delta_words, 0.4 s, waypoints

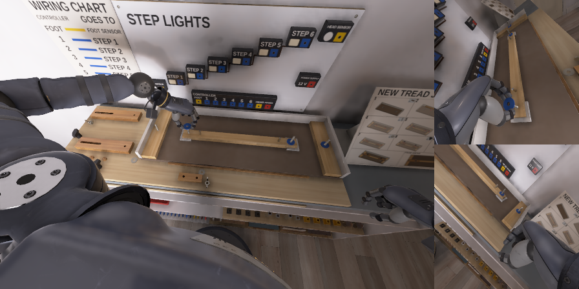R 434 477 103, 0 100 0, -12 0 99, 8, tips 15 30 125, 15 63 126, 6 43 74, -10 40 66, -21 39 59. L -121 494 426, 0 100 0, -97 0 -24, 24, tips 15 -27 124, 24 -65 125, 6 -66 125, -10 -42 56, -22 -42 51. Base. Head 26 56. Camera 1469, 0 83 56, 100 0 0

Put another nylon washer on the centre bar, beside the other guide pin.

R right 0 tipaway 0 open 1t500500500i500500500m500500500r500500500l500500500 L left 1 down 7 close 15t500489497i499505498m500506498r500501501l500500500 B500500500 E499500
